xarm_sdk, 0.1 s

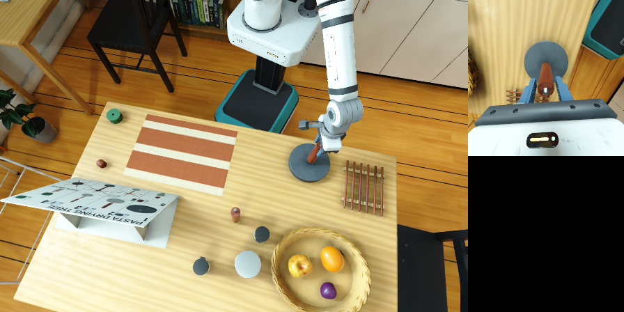R 476 439 912, 1 0 -100, -85 -53 0, 40. Base. Camera 924 383 1719, -32 -20 -93, -50 87 -2
arm.set_servo_cartesian([476.2, 438.9, 912.2, -179.8, -0.1, -58.1])
arm.set_gripper_position(306)
base.move(0.0, 0.0, 0.0)

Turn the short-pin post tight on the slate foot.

arm.set_servo_cartesian([476.4, 439.0, 911.9, -180.3, -0.1, -29.1])
